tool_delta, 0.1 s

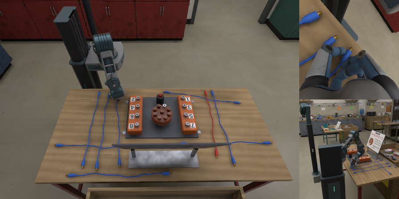R -236 972 831, -16 76 63, 99 9 14, 22, tips 0 -26 158, -15 0 130, 0 14 157, 23 0 97. Base. Camera 990, 0 78 62, 100 0 0

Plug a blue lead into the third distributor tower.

R497500503500500500502t500500500i498500497m500503501r501500502 B500500500
